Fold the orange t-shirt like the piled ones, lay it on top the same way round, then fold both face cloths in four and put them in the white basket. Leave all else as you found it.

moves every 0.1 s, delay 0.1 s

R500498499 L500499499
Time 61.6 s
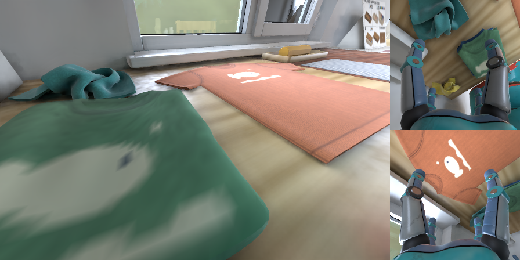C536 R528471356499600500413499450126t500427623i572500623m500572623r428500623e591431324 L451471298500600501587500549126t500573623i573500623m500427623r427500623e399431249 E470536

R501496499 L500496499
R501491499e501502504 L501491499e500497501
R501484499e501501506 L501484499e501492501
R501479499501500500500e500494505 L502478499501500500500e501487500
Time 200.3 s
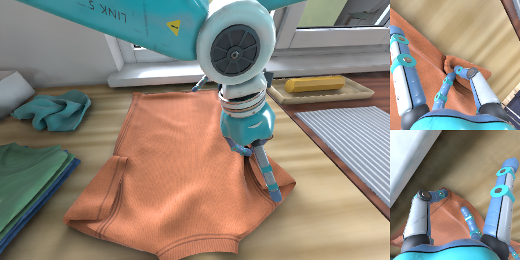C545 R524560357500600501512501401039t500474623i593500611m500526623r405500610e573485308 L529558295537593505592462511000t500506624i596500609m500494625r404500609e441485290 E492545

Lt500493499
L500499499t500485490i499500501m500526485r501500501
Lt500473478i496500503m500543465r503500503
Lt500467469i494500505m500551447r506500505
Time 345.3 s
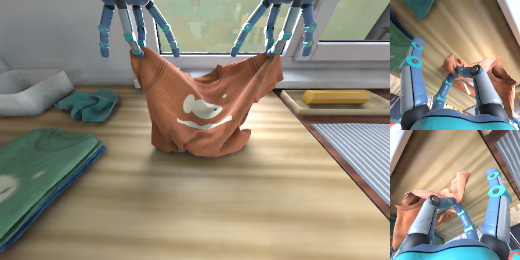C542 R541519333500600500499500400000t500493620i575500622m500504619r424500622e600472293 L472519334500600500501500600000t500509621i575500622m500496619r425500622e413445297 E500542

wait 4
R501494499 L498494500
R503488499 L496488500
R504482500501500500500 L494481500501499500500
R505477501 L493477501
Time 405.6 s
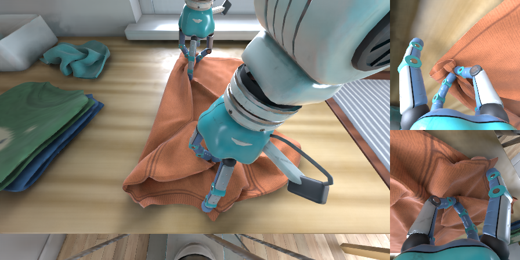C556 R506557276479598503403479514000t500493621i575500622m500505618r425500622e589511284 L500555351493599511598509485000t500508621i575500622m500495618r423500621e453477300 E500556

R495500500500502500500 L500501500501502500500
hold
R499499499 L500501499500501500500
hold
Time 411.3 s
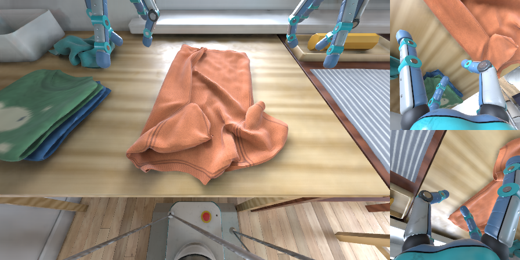C556 R557534326500600500402500519034t500476623i596500608m500524623r406500611e617481284 L472529319500600500600500491038t500525624i590500614m500475624r404500609e406452300 E500556

hold
hold
hold
R499499503 L506499496500501500500
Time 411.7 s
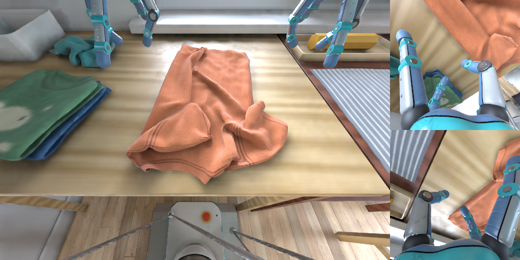C556 R557534326500600500402500519034t500476623i596500608m500524623r406500611e617481284 L472528319500600500600500491038t500525624i590500614m500475624r404500609e406452300 E500556

R497498506 L512498491500502499500
R495499510 L518498488500503499500
R494500513500499500500 L523499485500504499500
R492500516 L529500481500505499500
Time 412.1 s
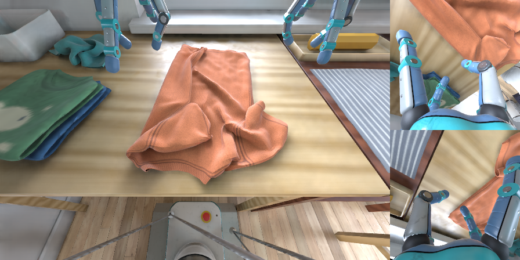C556 R556534330500600500402500519034t500476623i596500608m500524623r406500611e615481286 L478529316501600500599499487038t500525624i590500614m500475624r404500609e410452301 E500556

R491501518500499500500 L533501479500506498500
R491502518 L535502479500507498500
R491502517501499500500 L535502480499506498500
R491502516501499500500 L535502481499506498500
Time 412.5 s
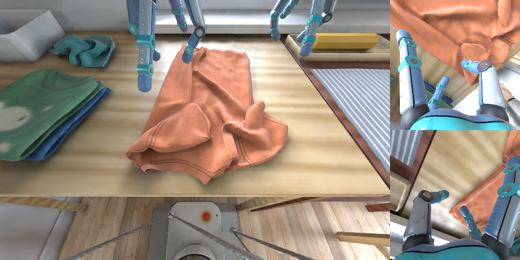C556 R552535338500600500401500517034t500476623i596500608m500524623r406500611e608481290 L492530307503600499597497478038t500525624i590500614m500475624r404500609e420454304 E500556

R491503516500499500500 L535503481500506498500
R490504515500499500500 L534504481500506499500
R490504514 L534504482500506498500
R491504513501499500500 L534505483499507497500
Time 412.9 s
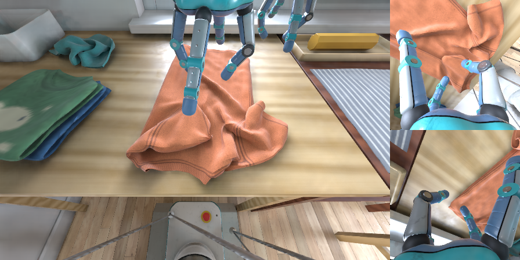C556 R548537345500600499401500515034t500476623i596500608m500524623r406500611e601482294 L507532299505600498595495469038t500525624i590500614m500475624r404500609e434457304 E500556

R490504512501499501500 L534506483499507497500
R490505511 L533508483499507496500
R490507511500499502500 L534510484498508495500e528512494
R490509510 L534513485498509495500
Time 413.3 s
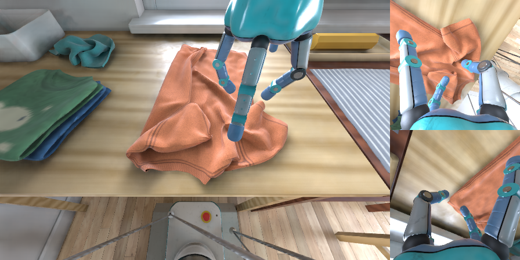C556 R544540350499600500401499514034t500476623i596500608m500524623r406500611e594483296 L522535292510599495591489459038t500525624i590500614m500475624r404500609e447462303 E500556

R491510509501500502500 L532514486498508495500m500501500
R492509508501500502500 L529514487498507496500
R493508506 L525512490499506496500
R494506504501499501500 L519510492499505497500
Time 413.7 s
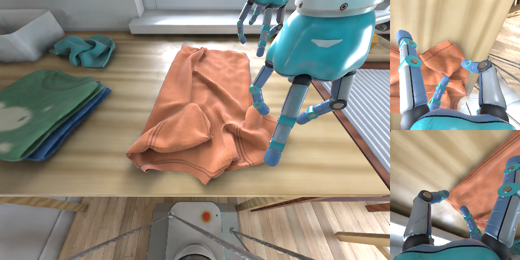C556 R540545354496600500401496514034t500476623i596500608m500524623r406500611e588485298 L536542286515598490585482450037t500525624i590500614m500475624r404500609e458468299 E500556

R495504503 L513507494499504498500
L508503496
hold
hold
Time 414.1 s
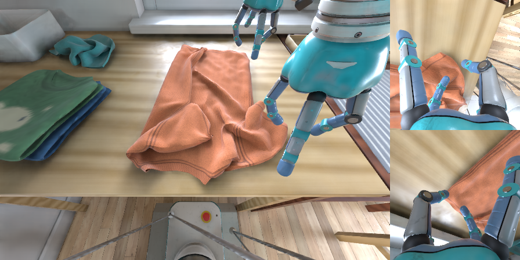C556 R538547356495600501401495513034t500476623i596500608m500524623r406500611e585486298 L541545284517598488582479446037t500525624i590500614m500475623r404500609e463472297 E500556

R500499499
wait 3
R500499498
hold
R500498499
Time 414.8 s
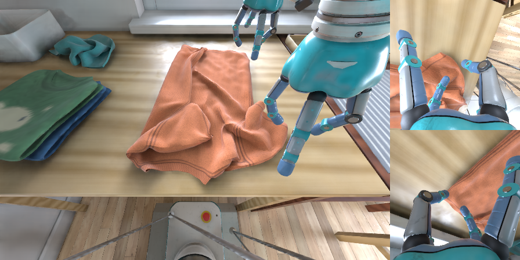C556 R538547355495600501401495513034t500476623i596500608m500524623r406500611e585486298 L541545284517598488582479446037t500525624i590500614m500475623r404500609e463472297 E500556

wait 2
R500502499 L499502499t500499500
R500505499 L499506499501500500500t500498499i506500495m500502499
R501509499 L499510499501500501500i504500497m500501500
R501511499500500501500 L499513499502500502500i506500495m500502499e502512497
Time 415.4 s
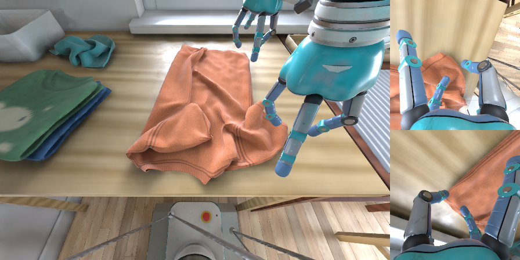C556 R539548355495600501401495513034t500476623i596500608m500524623r406500611e585487298 L541546284517598489582480446036t500524623i591500613m500476623r404500609e463473297 E500556

R501512499 L499513499t500495499i503500497m500507498e502520496
R501512499 L500513498501500501500t500498500i502500498m500502500e500521495
R501509500 L499511499501500501500t500496499m500507498e500517496
R501507499 L499507499501500501500t500501501i501500499m500498501e500512497
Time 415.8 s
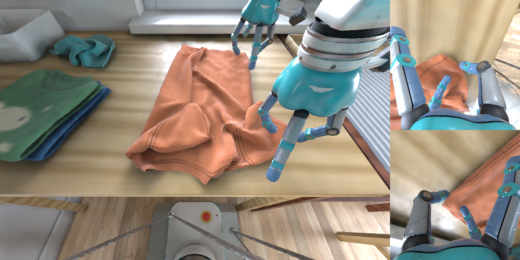C556 R539554355494600500401494513034t500476623i596500608m500524623r406500611e584490297 L540552284515598490582483446027t500521622i595500609m500480622r404500609e463480295 E500556

L500503499e500507498
hold
hold
hold
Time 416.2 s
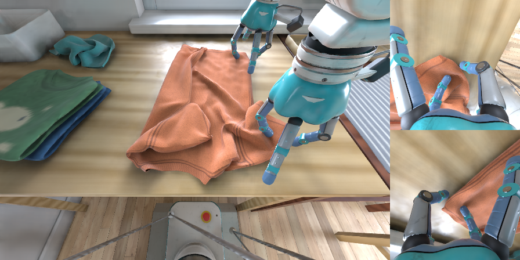C556 R539556355494600500401494513034t500476623i596500608m500524623r406500611e584491297 L540555284514599491582484446030t500521623i596500609m500478623r404500609e463483294 E500556

hold
hold
R500498500
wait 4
R500500499 L500500499
L500501499
R500501499 L500501499
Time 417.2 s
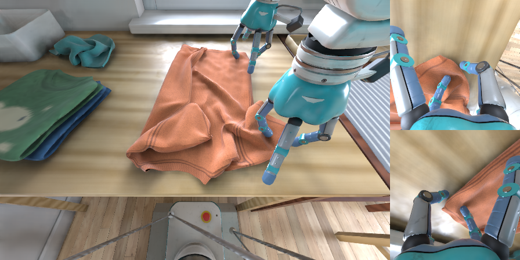C556 R539556356494600500401494513034t500476623i596500608m500524623r406500611e583491297 L540555284514599491582484446030t500521623i596500609m500478623r404500609e463483294 E500556

R499501499 L500500499
R499501499 L500501499
R500501500
L501501499
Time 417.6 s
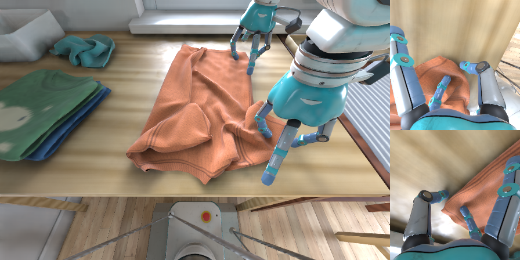C556 R539557356495600501401494513034t500476623i596500608m500524623r406500611e583491297 L540556284514599491582484446029t500521623i596500609m500479623r404500609e463484294 E500556

R500501499
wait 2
Lm500498502
hold
Lm500497502
hold
Rt500502500m500496499r498500498 Lt500497499m500502500
R499501500t500507498i499500502m500489496r499500499 L499500500t500494497i497500503m500508497r502500501
